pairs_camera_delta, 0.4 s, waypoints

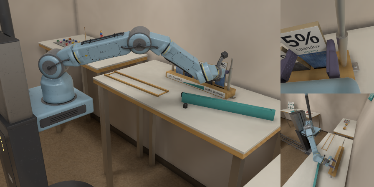R 427 -109 1413, 73 -8 68, 67 31 -68, 54. Base. Camera 616, 0 -91 -41

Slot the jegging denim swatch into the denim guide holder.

position x=-2 y=+7 z=+5 rotation rx=+0.4 ry=-0.1 rz=+0.1 grip=-9 | base forward=+0 left=+0 turn_left=+0.0
